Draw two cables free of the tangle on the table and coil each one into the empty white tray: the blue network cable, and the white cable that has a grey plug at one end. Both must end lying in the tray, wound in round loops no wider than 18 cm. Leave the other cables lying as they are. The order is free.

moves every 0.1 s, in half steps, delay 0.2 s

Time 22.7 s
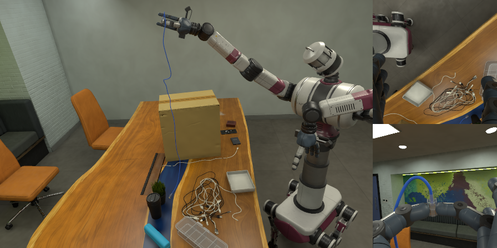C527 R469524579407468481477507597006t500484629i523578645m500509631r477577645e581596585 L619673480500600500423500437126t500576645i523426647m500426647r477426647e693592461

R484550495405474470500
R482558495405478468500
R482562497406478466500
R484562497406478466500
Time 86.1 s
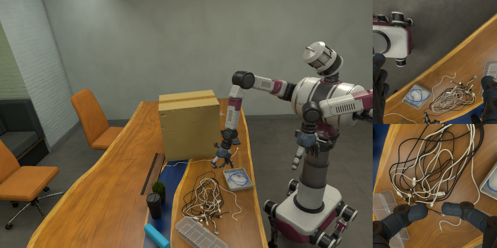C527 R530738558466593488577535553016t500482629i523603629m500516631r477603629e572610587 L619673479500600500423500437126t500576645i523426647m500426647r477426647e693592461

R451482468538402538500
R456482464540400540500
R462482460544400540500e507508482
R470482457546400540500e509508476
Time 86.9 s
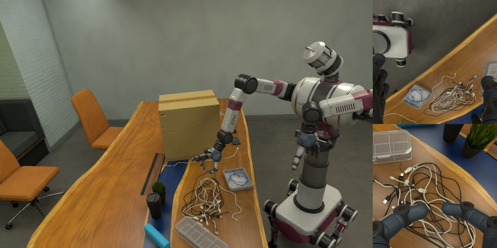C527 R509730543446579470433481572016t500482629i523603629m500516631r477603629e574614579 L619673479500600500423500437126t500576645i523426647m500426647r477426647e693592461

R502496458548402540500e507510482
R506498460548404540500e507510482
R508498464546404542500e507510482
R504492464542402546500e509510480
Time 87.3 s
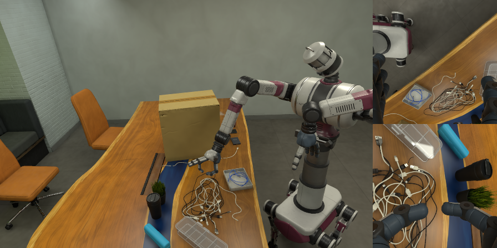C527 R508728533449575458418443498016t500482629i523603629m500516631r477603629e576616575 L619673480500600500423500437126t500576645i523426647m500426647r477426647e693592461

R496476456538394552500e513508477
R498462450533386558500e517508473
R510458452531382556500e519506471
R526464465532384550500e519506473
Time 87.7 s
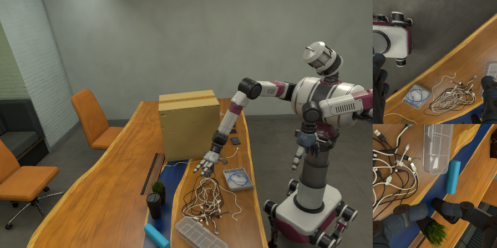C527 R508725524458575448469435431016t500482629i523603629m500516631r477603629e578618570 L619673480500600500423500437126t500576645i523426647m500426647r477426647e693592461

R537474482532388542500e519506475
R542484498534394534500
R539490512535402528500
R535494524535412522500
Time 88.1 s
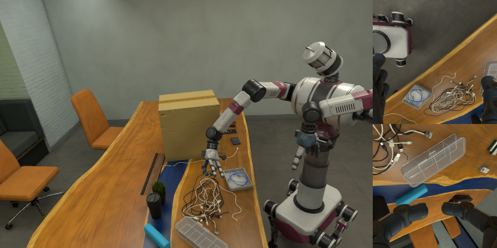C527 R514717516481577439557458429016t500482629i523603629m500516631r477603629e582619564 L619673480500600500423500437126t500576645i523426647m500426647r477426647e693592461

R528492533535420518500
R524490539535428514500
R520488543534436510500
R514488543532442507500
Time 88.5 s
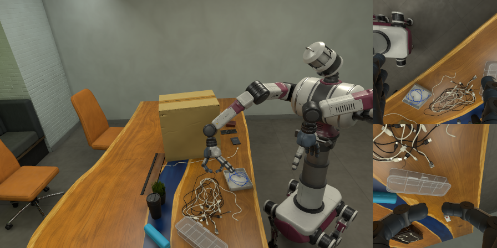C527 R522716521503590456596485476016t500482629i523603629m500516631r477603629e585620560 L619673480500600500423500437126t500576645i523426647m500426647r477426647e693592461

R508486542530450505500e506502492
R504484540528458503500
R502482534524464501500
R503484530522470501500
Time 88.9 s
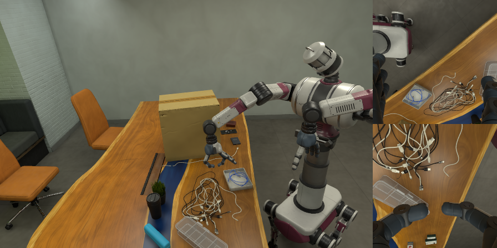C527 R525713531511598482598492518016t500482629i523603629m500516631r477603629e588621557 L619673480500600500423500437126t500576645i523426647m500426647r477426647e693592461

R501486524518478501500
R499488518514484501500
R499492512508490500500
R500496506504494498500
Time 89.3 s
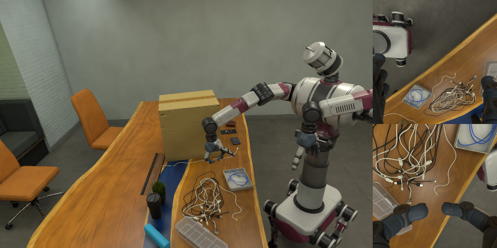C527 R526710537512599499592489537016t500482629i523603629m500516631r477603629e590621556 L619673480500600500423500437126t500576645i523426647m500426647r477426647e693592461

hold
hold
hold
R500504500 L500504500
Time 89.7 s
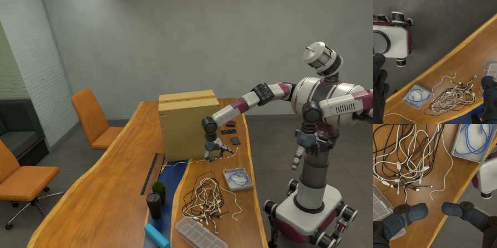C527 R526708540513599506589486543016t500482629i523603629m500516631r477603629e590622555 L619673480500600500423500437126t500576645i523426647m500426647r477426647e693592461

R500512500e500508500 L500510500e498510500
R500520500e500518502 L500520500e500520500
R500530500e500528500 L500530500e500530500
R500538500e500536500 L500538500e498536500
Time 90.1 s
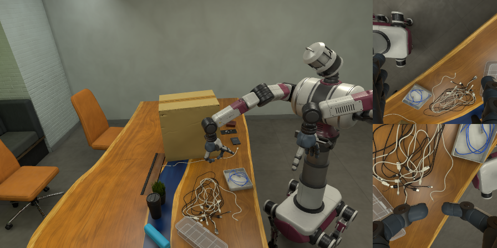C527 R526709540513599506589486542016t500482629i523603629m500516631r477603629e590622555 L619674480500600500423500437126t500576645i523426647m500426647r477426647e693593461

R500546500e500542498 L500546500e498542500
R500554500e498548498 L500554500e496546498
R500550500e498544498 L500548500e496544498
R500542500e500540498 L500542500e498542498
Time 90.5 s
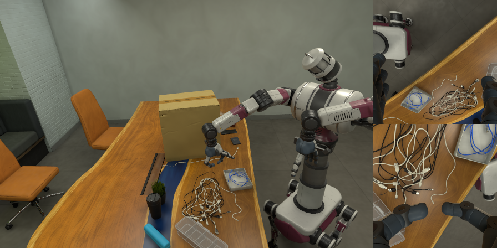C527 R526719540513599506589486542016t500482629i523603629m500516631r477603629e589630555 L619683480500600500423500437126t500576645i523426647m500426647r477426647e693601461

R500542500e500540496 L500544500e498544496
R500544500502500500500e498540494 L500542500502500498500e496544496
R498544498e498540494 L498542498e496542496
R500546498e498540492 L498546498e496544494
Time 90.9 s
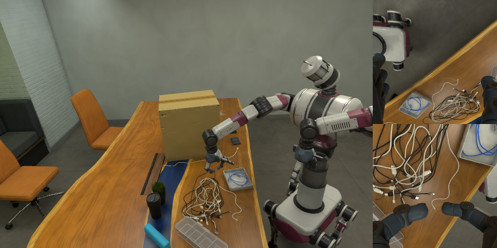C527 R526729540513599506589486542016t500482629i523603629m500516631r477603629e589639555 L619693480500600500423500437126t500576645i523426647m500426647r477426647e692610460

R500548500e498540490 L500548500e496546492
R500548500e499540488 L500546500e496546490
R500550500e497540486 L498548500e495546488
R500546500500500498500e497536486 L498544500e495544488
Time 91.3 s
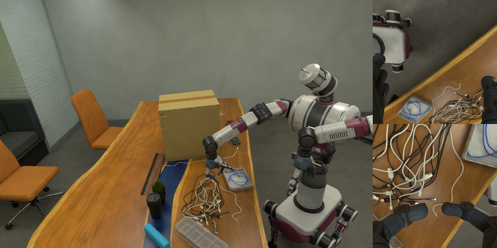C527 R526739540513599507589485542016t500482629i523603629m500516631r477603629e589648553 L619703479501600501423501437126t500576645i523426647m500426647r477426647e691620459

R500544500e495536484 L498544498e495544486
R500544500e497534482 L500546498500500498500e493544484
R500544500e497532482 L500544498e493542486
R500546500502500500500e495532480 L500544500e493542484
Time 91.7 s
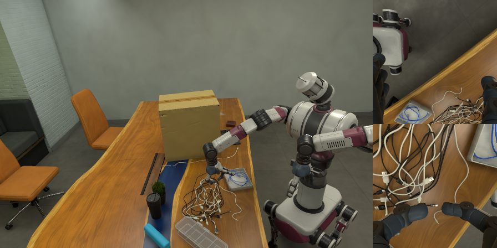C527 R526748540514599507589485542016t500482629i523603629m500516631r477603629e588656550 L618712479501600501423501437126t500576645i523426647m500426647r477426647e690629456

R500550500502500498500e493536478 L500546502e493544482
R500564500502500496500e487548475 L498546500502500500500e493544480
R500588500506500492500e477568475 L498546500e491544478
R502600502508500490500e471580475 L500542500e491542480
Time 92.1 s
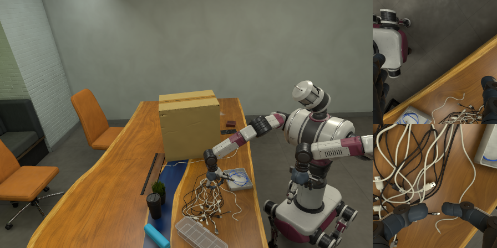C527 R526760540515599507589484542016t500482629i523603629m500516631r477603629e587663546 L618723479501600501422502437126t500576645i523426647m500426647r477426647e688639453

R504600502508500490500e471578475 L500538500e493538480
R506600504508500490500e471580475 L502538500e493538480
R508600506509500488500e471582475 L502536500e493538482
R508592506508500490500e473576473 L500530500498500500500e493538482
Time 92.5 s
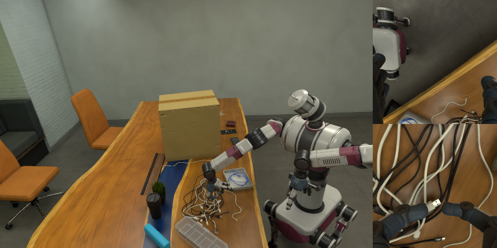C527 R526781540521597513588475541016t500482629i523603629m500516631r477603629e581679540 L618732479501600501423502437126t500576645i523426647m500426647r477426647e687648448

R514590509509500488500e477570473 L500524502e497536482
R494506500500500498500t500494507m500499500e500500494 L492504500e500506496
R496506500500500496500t500490512e502496506 Le504492504
Rt500487514 L494494500
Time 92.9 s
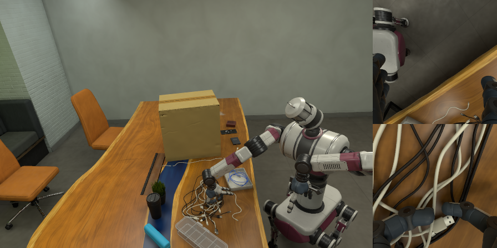C527 R525789540519597515588476541007t500491619i523603629m500516631r477603629e578689535 L620737479500600500422500437126t500576645i523426647m500426647r477426647e685655444

R496506500t500486513
Rt500487510
L496502498
Rt500487508
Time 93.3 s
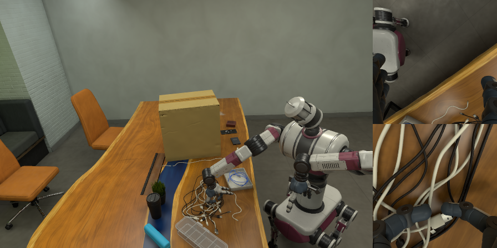C527 R525787540519597514588476541011t500486627i523603629m500515630r477603629e579687535 L619736479501600500422501437126t500576645i523426647m500426647r477426647e686654445

Rt500486508
Rt500486508
R498516500500502498500t500485508
R496512500494506502500e489486514
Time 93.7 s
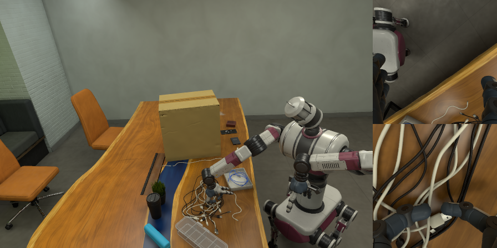C527 R525787540520597514588476541011t500486628i523603629m500515630r477603629e579687536 L619736479501600500422501437126t500576645i523426647m500426647r477426647e686654445

R494510498490508506500t500499504m500495500e485474519
Rt500503501e485486515
Rt500504500m500495500
R500508500500502498500t500503500m500495500
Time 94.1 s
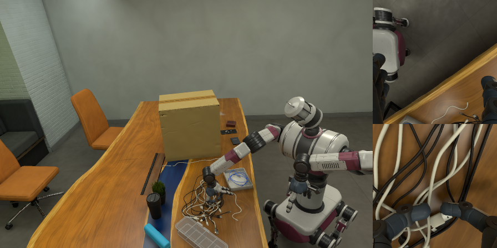C527 R524787540517598508590481539009t500486629i523603629m500513631r477603629e578683538 L619736479501600500422501437126t500576645i523426647m500426647r477426647e686654445

Rt500502501m500495500
Rt500503501m500495500
R502508502m500495500
Rt500504500m500495500
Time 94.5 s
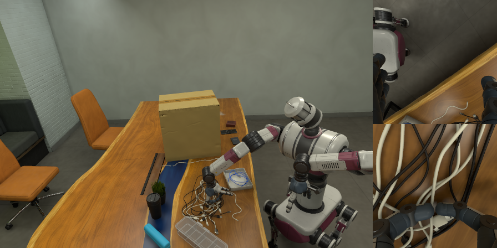C527 R524787539517598508590481538000t500490628i523603629m500508631r477603629e577682539 L619736479501600500422501437126t500576645i523426647m500426647r477426647e686654445

Rm500494499
Rt500504500m500494499
Rt500504500
hold
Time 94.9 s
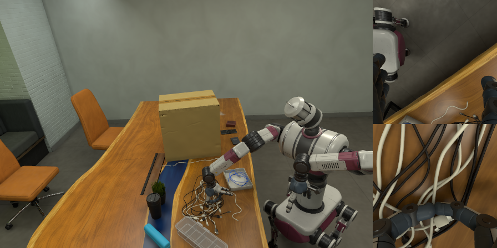C527 R524787539518598508590481538000t500492629i523603629m500505632r477603629e577682539 L619736479501600500422501437126t500576645i523426647m500426647r477426647e686654445

Rt500505500
hold
Rt500501499i500499501m500494496
Rt500504497i500495504m500489493r500495504
